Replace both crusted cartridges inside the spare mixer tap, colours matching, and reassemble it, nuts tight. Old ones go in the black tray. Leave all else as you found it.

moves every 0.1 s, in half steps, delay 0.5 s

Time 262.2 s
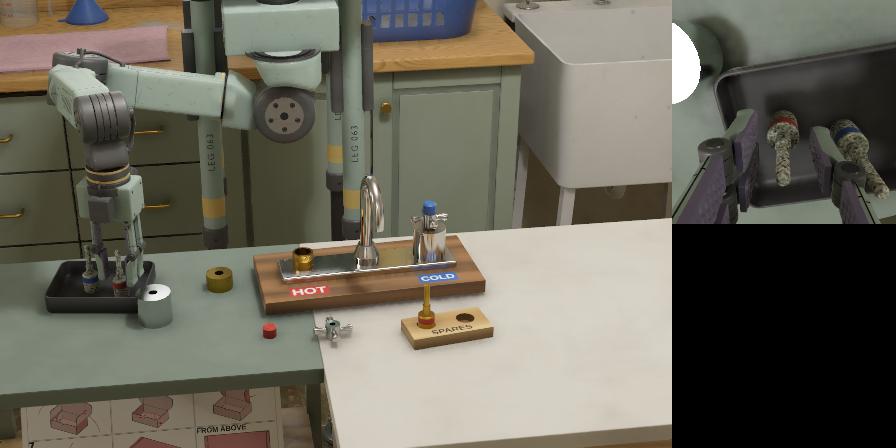C526 R417699617500600500402500520037e390653703

R605488468e525472435
R610498468e529474433
R608500469e532476432
R610500468e538480426
R614500468e544482423
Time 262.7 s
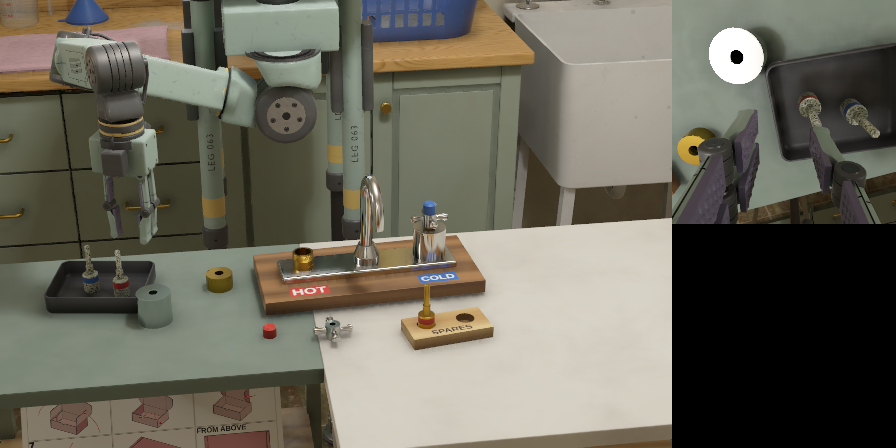C526 R427680615500600500402500520037e393643697

R614502468e549482425
R610500468
R610500468
R611500467
R610500468e566506423
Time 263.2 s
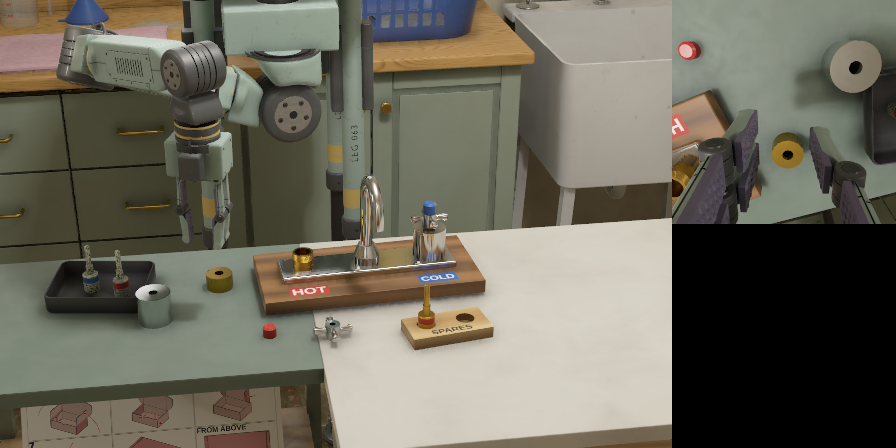C526 R455680606499600500402499520037e401636679

R610498468e570520421
R610500470
R610502472
R613500475
R614500477
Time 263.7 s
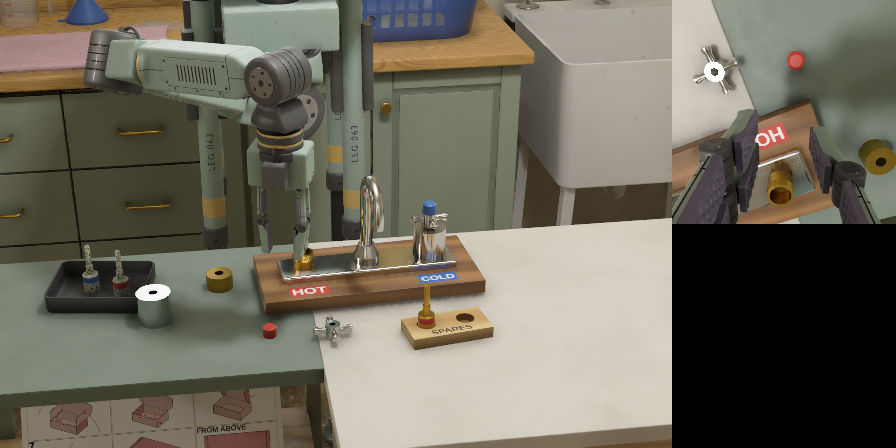C526 R484680597499600501402499520037e416632659

R612502481
R595510484
R568524487
R536528491
R514516497
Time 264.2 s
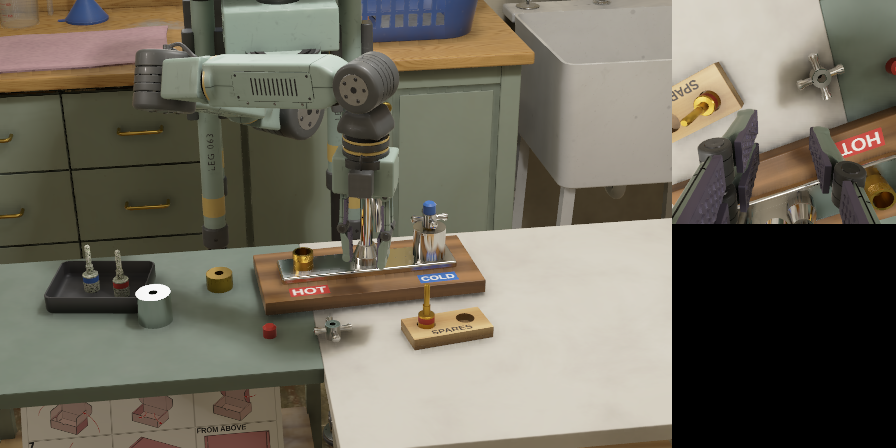C526 R513680590499600501402499520037e437634640

hold
hold
hold
hold
R500522500
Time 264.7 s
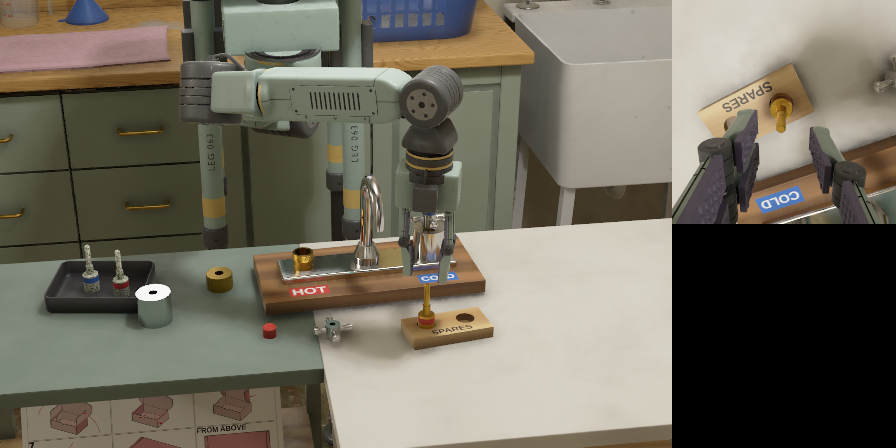C526 R532684586499600501402499520037e455636632

R502546499
R502568499
R500572500
R500558500
R500538500
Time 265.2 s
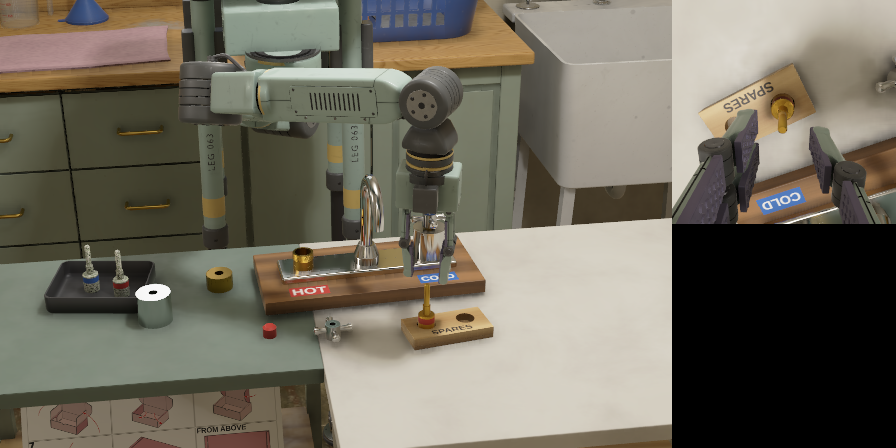C526 R532684586500600500402500520037e455636632

R500518500
hold
R500500500
hold
R500500500500500500474
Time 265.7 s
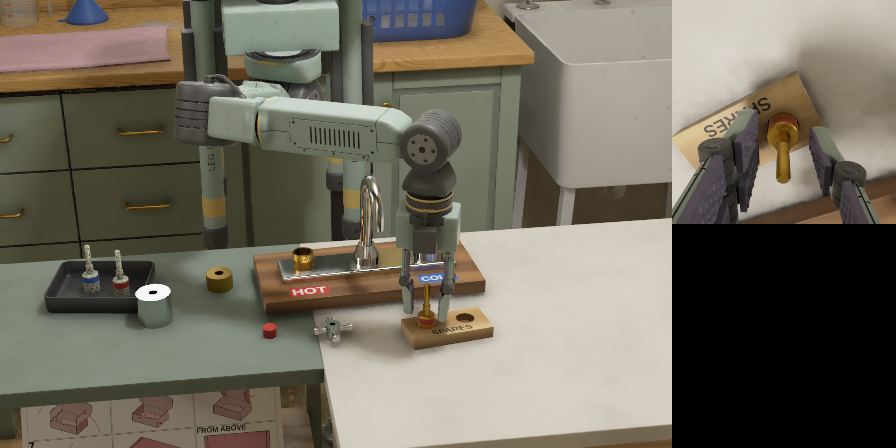C526 R532700586500600500402500520037e453643630

hold
R501500502
hold
hold
hold
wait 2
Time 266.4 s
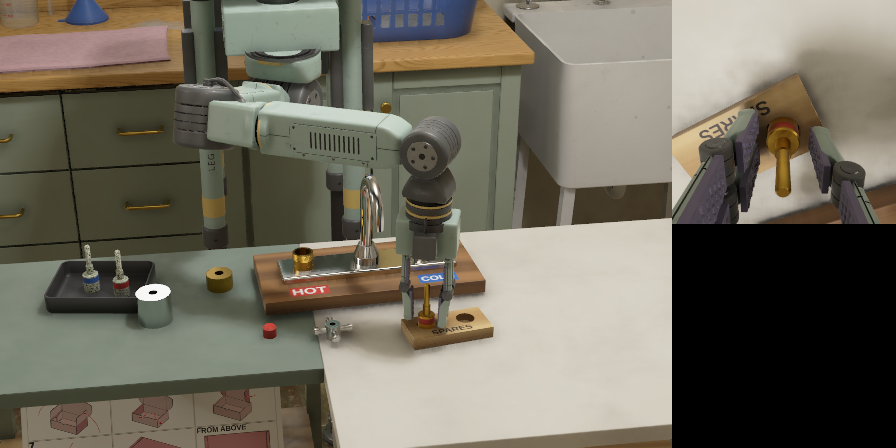C526 R532701586500600500402500520034e453644630

hold
hold
R500496500
R500484500
R500466500
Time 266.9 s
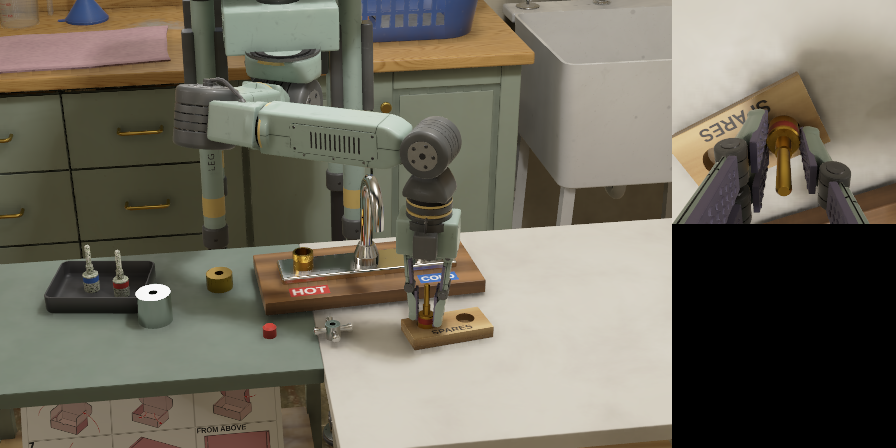C526 R532701586500600500402500520022e453644630

R500440500
R498418501500498500500
R484412504500492500500
R464418505500486500500
R432444508500480500500
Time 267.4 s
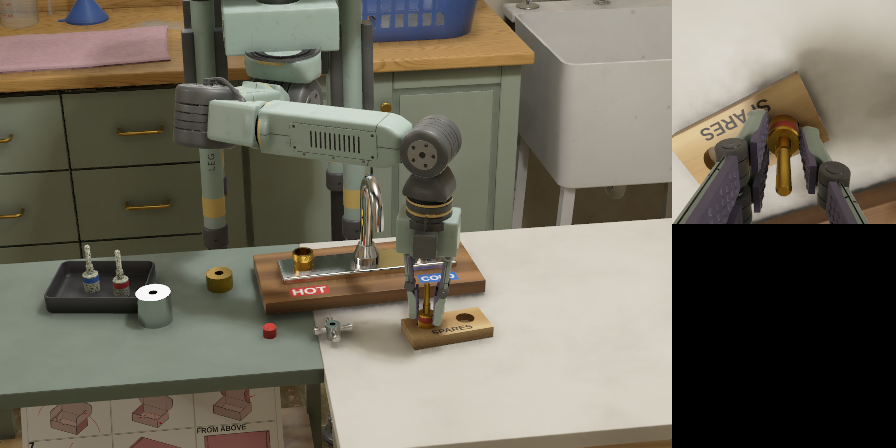C526 R532700586500600500402500520022e453643630

R404470514500476500500
R391490525501476502500e408498543
R393498537503476501500e406502549
R407502555503476501500
R419502574501476502500
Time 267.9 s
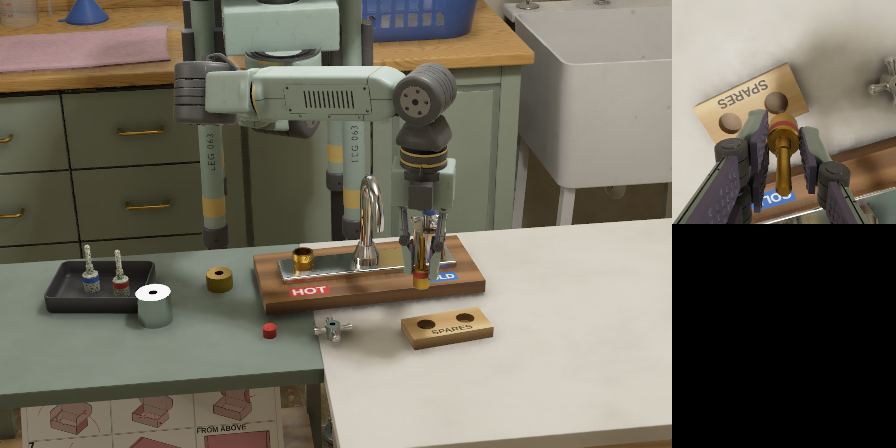C526 R529681587500600500401500515022e452635633

R435502588501476502500
R445504598503476501500
R451516597503476501500
R459530586503478501500
R475538556503478501500
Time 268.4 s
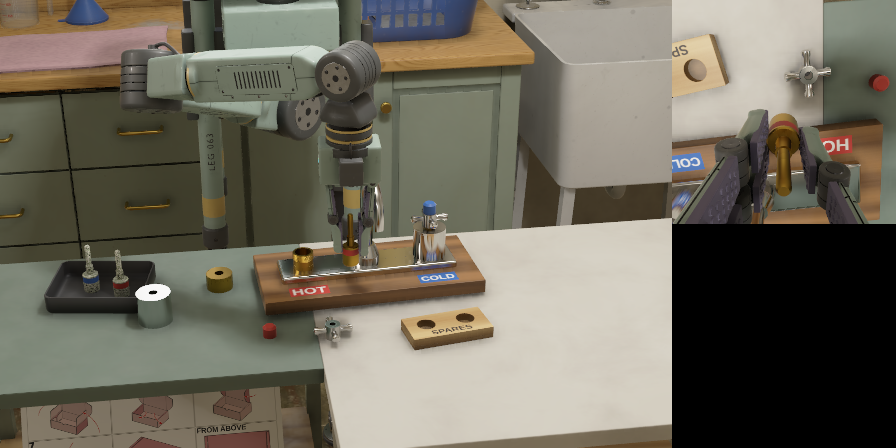C526 R503677595500600500400500493022e429635645

R489540526503482501500
R497526508502488499500e493514504
hold
R501500502
hold
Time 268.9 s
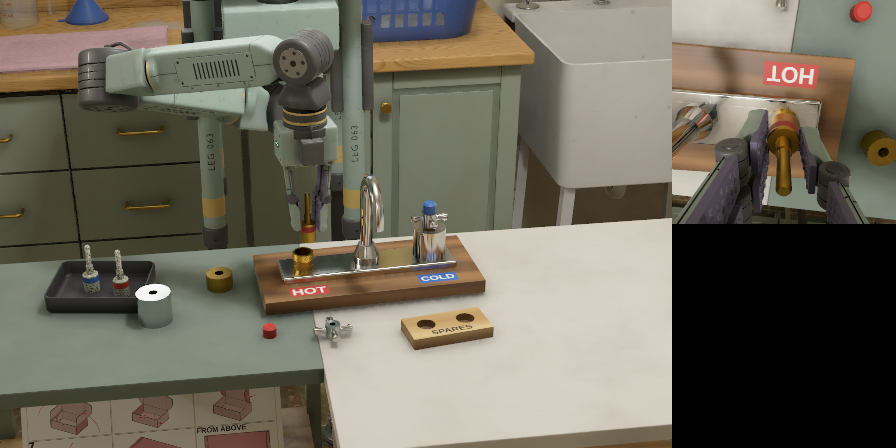C526 R489680619500600499404500472022e411640660

hold
R500504500
R500506500
R500508500
R500508500
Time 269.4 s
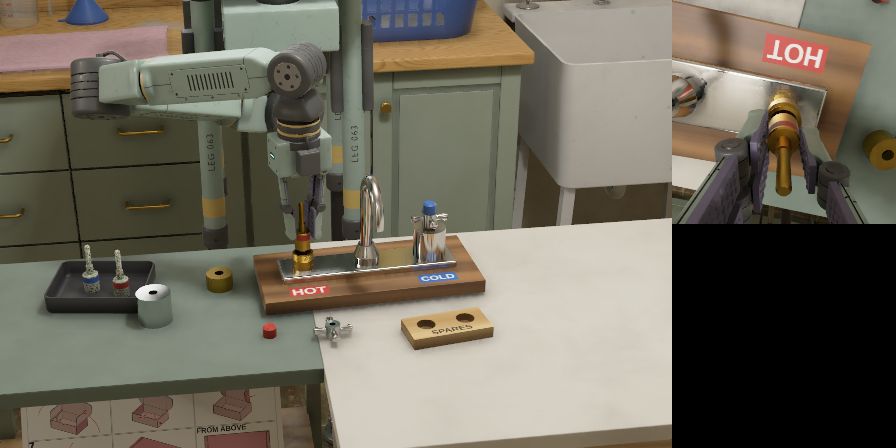C526 R487685623500600500407500463022e408643662

R500510500
R500508500
R500506500
R500500500
R500498500
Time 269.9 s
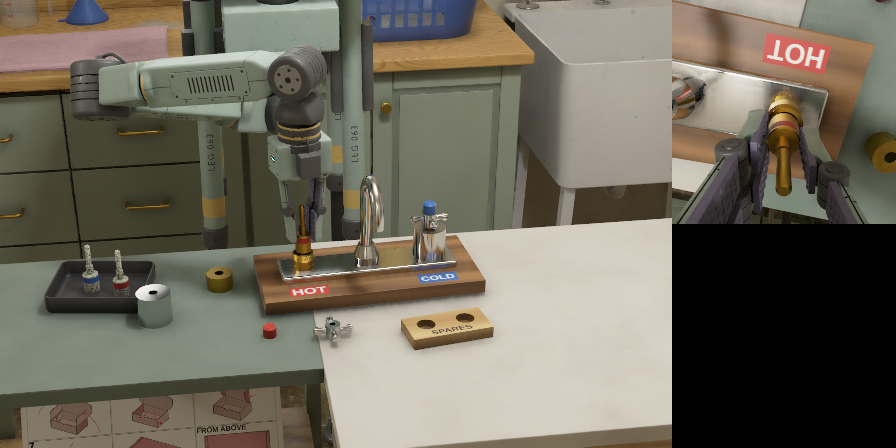C526 R487687623500600500407500463022e408644662

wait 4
R500506500
R500514500
R500522500
R500528500
R500530500
R500530500
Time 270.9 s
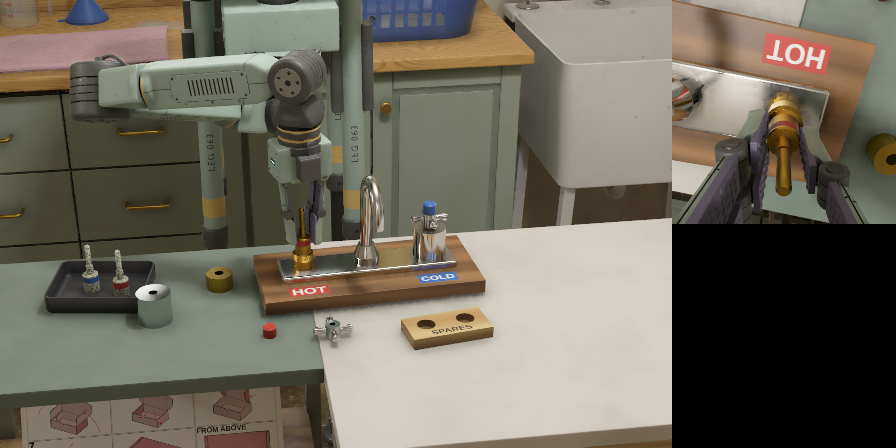C526 R487688623500600500407500464022e408644662

R500522500
hold
R500508500
R500500500
R500498500
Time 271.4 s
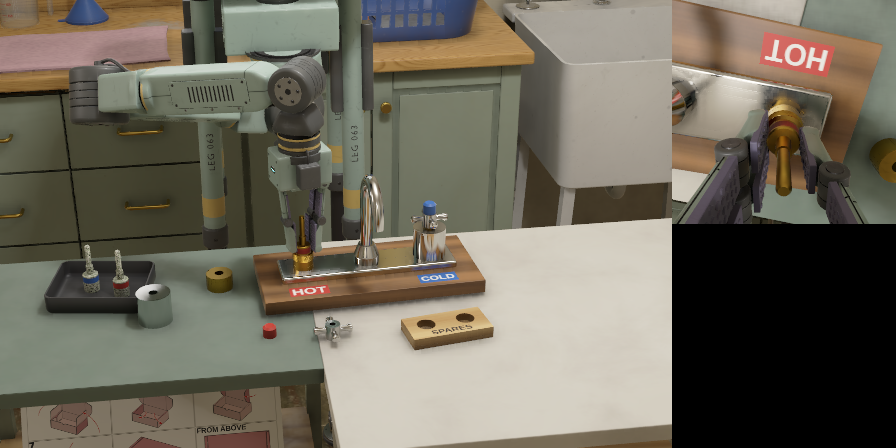C526 R487691623500600500407500464022e407646662

hold
hold
R500498500500500500530
hold
hold
hold
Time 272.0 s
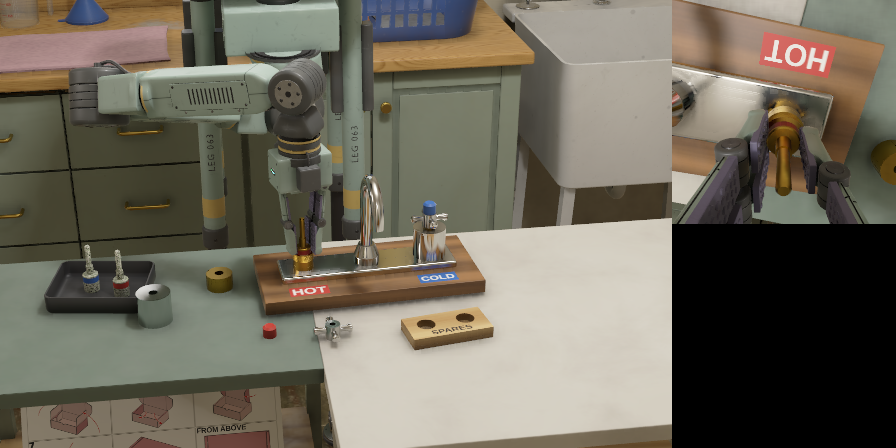C526 R487692623500600500407500464022e407647662

hold
hold
hold
hold
R500492500
R500478500
